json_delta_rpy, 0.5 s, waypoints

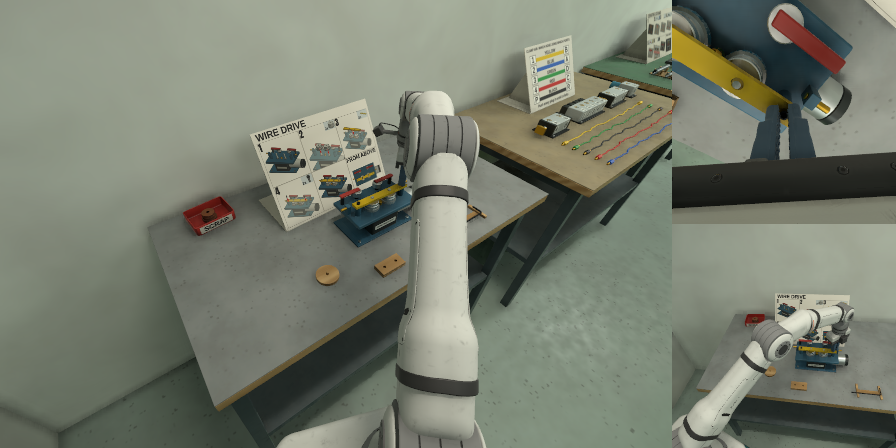R 712 -251 139, 0 0 -100, 87 -49 0, 8. Base. Camera 4 130 696, 71 -18 -69, -24 -97 0

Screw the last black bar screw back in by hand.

{"arm": {"position": {"x": 0.1, "y": -0.2, "z": -0.3}, "rotation": {"roll": -0.1, "pitch": -0.2, "yaw": 0.0}, "grip": 0.17}}
